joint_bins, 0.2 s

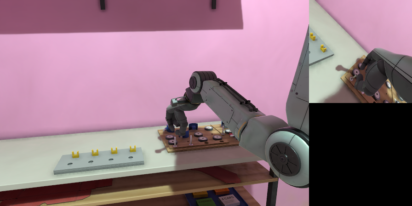R joints 76 3 109 3 -69 -5, 236 -509 69, 3 -10 -99, 32 -94 10, 7, tips 22 37 129, 24 75 130, 8 52 90, -13 49 80. Torso joints 646. Base. Camera 385 254 378, -9 -97 -23, -99 10 -4

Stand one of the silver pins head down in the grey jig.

128 127 125 128 133 128 16 128 128 128 128 128 128 128 128 128 128 128 128 128 128 128 128
